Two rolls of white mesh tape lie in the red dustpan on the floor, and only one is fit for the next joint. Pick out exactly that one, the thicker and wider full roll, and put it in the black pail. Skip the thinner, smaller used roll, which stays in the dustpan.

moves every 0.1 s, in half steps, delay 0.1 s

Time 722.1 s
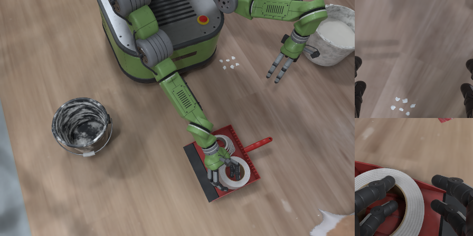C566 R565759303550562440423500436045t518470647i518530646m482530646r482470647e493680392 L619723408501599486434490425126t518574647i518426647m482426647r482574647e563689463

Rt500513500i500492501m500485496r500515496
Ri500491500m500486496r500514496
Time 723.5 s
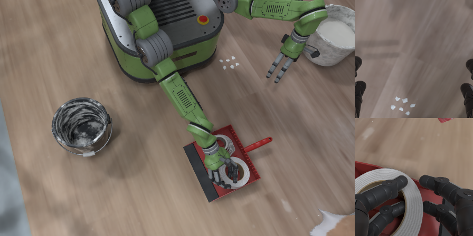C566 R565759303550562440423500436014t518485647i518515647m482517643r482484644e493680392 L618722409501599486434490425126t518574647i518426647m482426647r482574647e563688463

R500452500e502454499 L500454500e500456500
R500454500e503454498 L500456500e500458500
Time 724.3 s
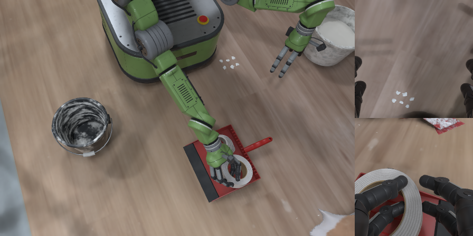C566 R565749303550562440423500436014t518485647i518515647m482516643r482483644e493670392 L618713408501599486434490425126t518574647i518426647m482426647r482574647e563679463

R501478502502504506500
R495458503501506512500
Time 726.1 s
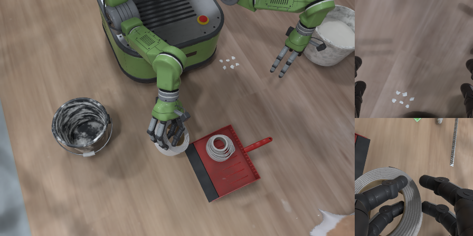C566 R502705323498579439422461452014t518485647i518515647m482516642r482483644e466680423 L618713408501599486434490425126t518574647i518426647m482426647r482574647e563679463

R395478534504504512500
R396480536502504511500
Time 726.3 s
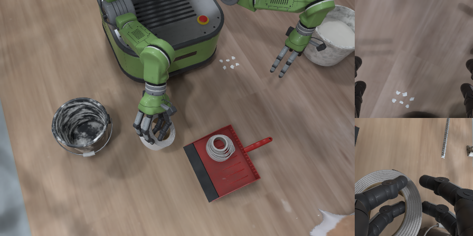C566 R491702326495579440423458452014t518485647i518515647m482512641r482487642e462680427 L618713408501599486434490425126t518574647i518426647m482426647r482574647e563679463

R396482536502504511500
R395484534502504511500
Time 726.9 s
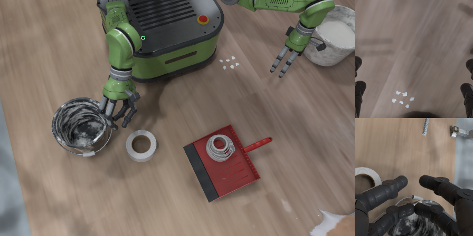C566 R466698335487580441424454454013t518485647i518515647m482507639r482493639e457679440 L618713408501599486434490425126t518574647i518426647m482426647r482574647e563679463

R509504506499498496500t500497500i500503500m500505504r500494504
R521512510499494488500t500492500i500508500m500516507r500483507
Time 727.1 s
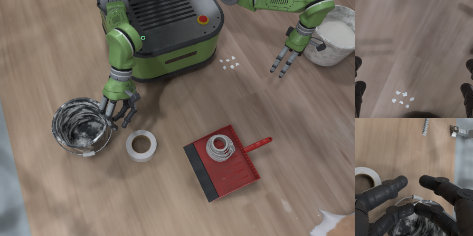C566 R466698334487580441424454454014t518485647i518515647m482507639r482493639e457679440 L618713408501599486434490425126t518574647i518426647m482426647r482574647e563679463

R537526515498490480500t500487500i500514500m500521507r500479507
R550540519498488472500t500487500i500514500m500519504r500481504e493514536 Le500498500
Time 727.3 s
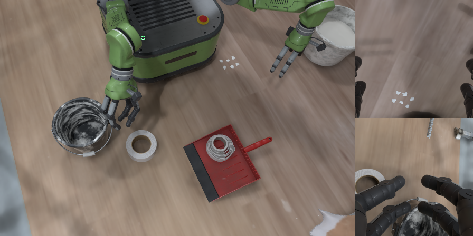C566 R469700336493580441423458452023t518480647i518519647m482516644r482484645e457679441 L618713408501599486434490425126t518574647i518426647m482426647r482574647e563679463

R553554524499484467500r500489501e494516543 Le500496500
R552562522498482465500
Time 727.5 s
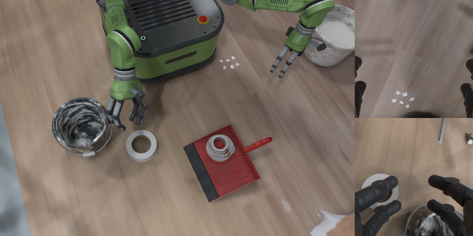C566 R474703337501580440422463449037t518473647i518526647m482526647r482474647e456680445 L619713408501599486434490425126t518574647i518426647m482426647r482574647e563679463

R549568522498484465500
R545572520499484467500
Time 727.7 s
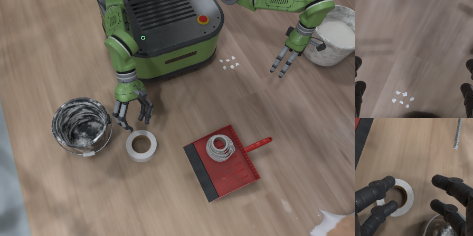C566 R479710340514579441421473445045t518469647i518531647m482530647r482470647e455681449 L618713408501599486434490425126t518574647i518426647m482426647r482574647e563678463

R539578517500484468500
R534578513500486468500
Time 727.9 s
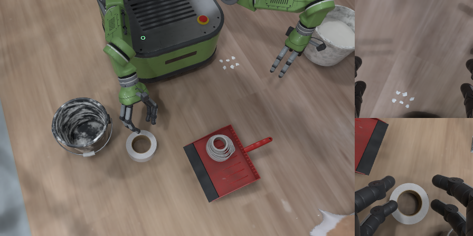C566 R486719342529576442422484439046t518469647i518531647m482531647r482469647e455682453 L618713408501599486434490425126t518574647i518426647m482426647r482574647e563678463

R525572512501488473500
R518562509500488478500
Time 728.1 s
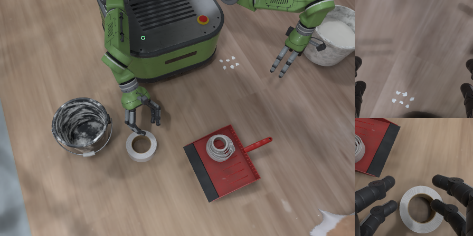C566 R489727343540573444424492436046t518469647i518531647m482531647r482469647e456682455 L618713408501599486434490425126t518574647i518426647m482426647r482574647e563678463

R513546505499492484500
R507528503499496488500
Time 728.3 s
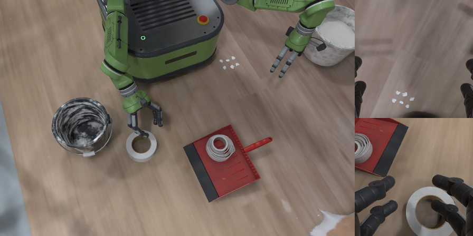C566 R491733344547570446426497433046t518469647i518531647m482531647r482469647e457683455 L618713408501599486434490425126t518574647i518426647m482426647r482574647e563678463

R504512502
hold
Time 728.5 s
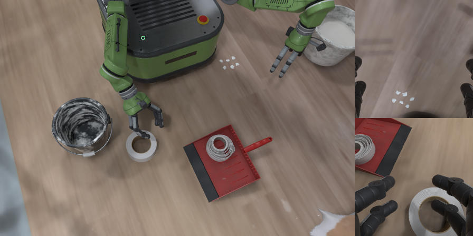C566 R492736345550568446426500432046t518469647i518531647m482531647r482469647e458684455 L618713408501599486434490425126t518574647i518426647m482426647r482574647e563678463

R500500500
hold
Re501498497 Le500502500
Re501496497 L500496500e500500500
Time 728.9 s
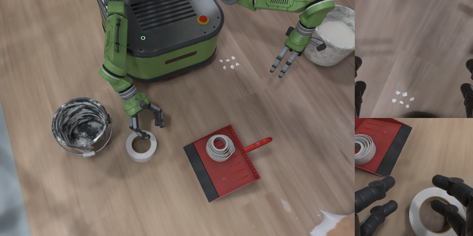C566 R492736344550568446426500432046t518469647i518531647m482531647r482469647e458684455 L618713408501599486434490425126t518574647i518426647m482426647r482574647e563678463

Re501492497 L500490500e500492500
R500500500e501488497 L500484500e501486502
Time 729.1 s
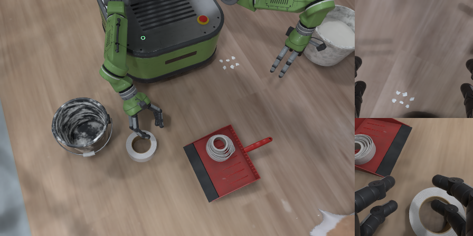C566 R492736344550568446427500432046t518469647i518531647m482531647r482469647e458684454 L619713408501599486434490425126t518574647i518426647m482426647r482574647e563678463

R500500500e499482496 L498478501e501480502
Re501478494 L498472501e501476502
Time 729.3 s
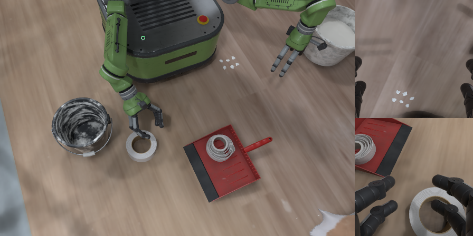C566 R492736344550568446427500432046t518469647i518531647m482531647r482469647e458682454 L619712408501599486434490425126t518574647i518426647m482426647r482574647e563677463

Re501476494 L500468500e500472500
Re501476494 L500464500e502470499
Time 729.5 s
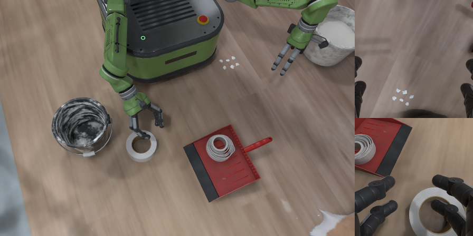C566 R492736344550568446427500432046t518469647i518531647m482531647r482469647e458680454 L618708408501599486434490425126t518574647i518426647m482426647r482574647e563674463

Re501476494 L500464500e502468499
R500500500e500476493 L500466500e500470500
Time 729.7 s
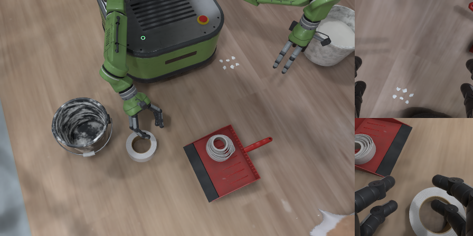C566 R492736344550568446427500432046t518469647i518531647m482531647r482469647e458678453 L618705408501599486434490425126t518574647i518426647m482426647r482574647e563671463

Re500476493 L500470500e501472502
Re500478493 L498472501e501474502
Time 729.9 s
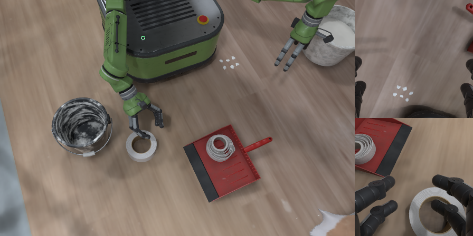C566 R492736344550568446427500432046t518469647i518531647m482531647r482469647e458675453 L618702408501599486434490425126t518574647i518426647m482426647r482574647e563668463

Re501478494 L498474501e501474502
Re500480493 L500474500e501474502
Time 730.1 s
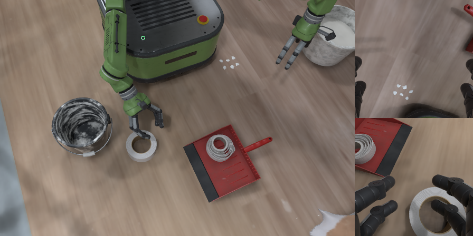C566 R492736344550568446427500432046t518469647i518531647m482531647r482469647e458673452 L618699408501599486434490425126t518574647i518426647m482426647r482574647e563665463

Re500480493 L500474500e501476502
Re500480493 L501476502e501478502
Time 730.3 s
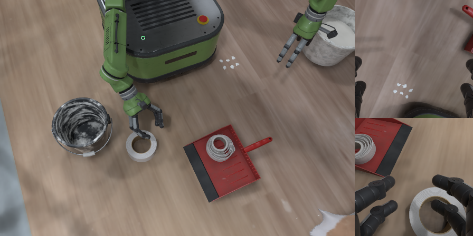C566 R492736344550568446427500432046t518469647i518531647m482531647r482469647e458671452 L618696408501599486434490425126t518574647i518426647m482426647r482574647e563663463

Re500480493 L501476502e501478502
Re500480493 L500478500e500478500
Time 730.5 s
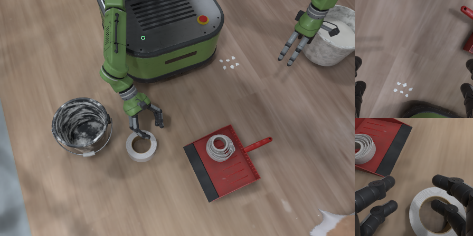C566 R492736344550568446427500432046t518469647i518531647m482531647r482469647e458668451 L619693408501599486434490425126t518574647i518426647m482426647r482574647e563660463

Re500482493 L498478501e498478501
Re500482493 L498478501e498480501
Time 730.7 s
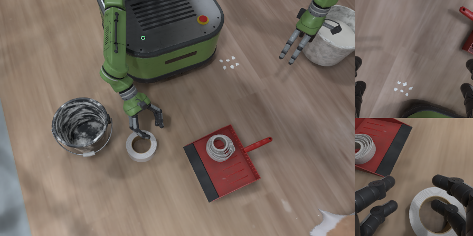C566 R492736344550568446427500432046t518469647i518531647m482531647r482469647e458666450 L619692408501599486434490425126t518574647i518426647m482426647r482574647e563658462

Re500482493 L498478501e500480500
R499498503e500482493 L500478500e500480500
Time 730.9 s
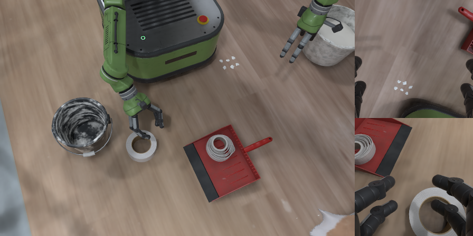C566 R492736344550568446427500432046t518469647i518531647m482531647r482469647e458665449 L618689409501599486434490425126t518574647i518426647m482426647r482574647e563656463

Re500482493 L500478500e500480500
Re502482492 L500478500e500480500
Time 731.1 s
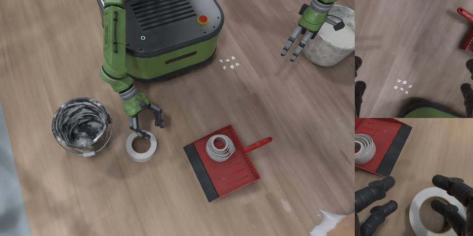C566 R492736345550568446427500432046t518469647i518531647m482531647r482469647e458663449 L618687408501599486434490425126t518574647i518426647m482426647r482574647e563654463

Re500484490 L500478500e500480500
Re502484492 L500480500e501480502
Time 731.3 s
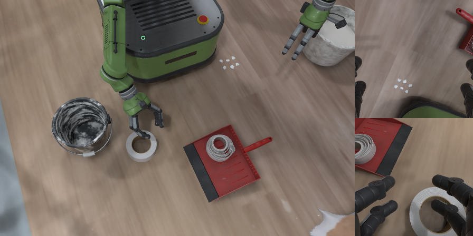C566 R492736345550568446427500432046t518469647i518531647m482531647r482469647e458661448 L619685408501599486434490425126t518574647i518426647m482426647r482574647e563652463

Re502484492 L498480501e499482503
R500498500e500484490 L498482501e499482503
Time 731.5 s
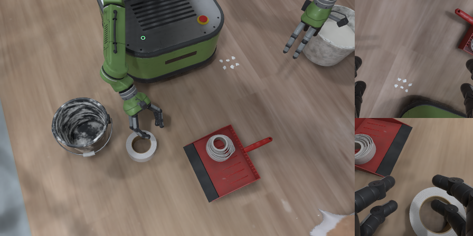C566 R492736345550568446427500432046t518469647i518531647m482531647r482469647e458659447 L619683408501599486434490425126t518574647i518426647m482426647r482574647e563649462

Re500484490 L500486500e499484503
Re502486492 Le499488503
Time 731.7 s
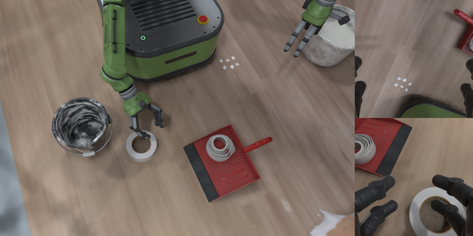C566 R492736345550568446427500432046t518469647i518531647m482531647r482469647e458657446 L618681408501599486434490425126t518574647i518426647m482426647r482574647e563648463

hold
hold
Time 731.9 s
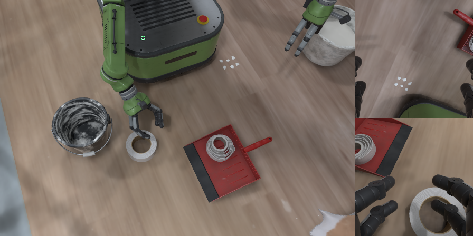C566 R492736345550568446427500432046t518469647i518531647m482531647r482469647e458656445 L619680408501599486434490425126t518574647i518426647m482426647r482574647e563646463

hold
hold
